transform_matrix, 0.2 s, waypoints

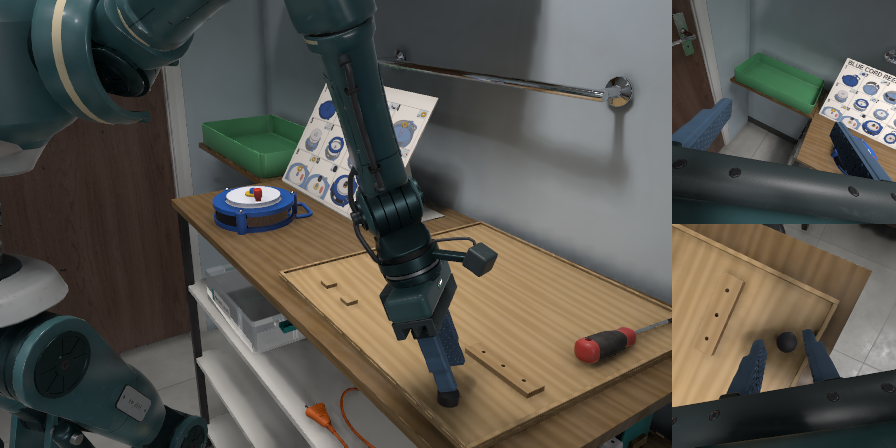R 23 -645 55, -2 -38 -92, -100 5 0, 41. L 450 265 417, 87 -32 -38, -34 -94 -1, 110. Base. Camera -541 -697 459, 88 30 -38, 32 -95 0
right matrix: -0.050 -0.999 -0.016 0.023 -0.922 0.052 -0.385 -0.645 0.385 -0.004 -0.923 0.055; gripper: 0.041
left matrix: 0.349 -0.345 0.871 0.450 -0.141 -0.939 -0.315 0.265 0.927 -0.013 -0.376 0.417; gripper: 0.110
base: 0.000 0.000 0.000

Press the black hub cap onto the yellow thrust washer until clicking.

right matrix: -0.049 -0.999 -0.016 0.023 -0.921 0.052 -0.385 -0.648 0.385 -0.004 -0.923 0.038; gripper: 0.036
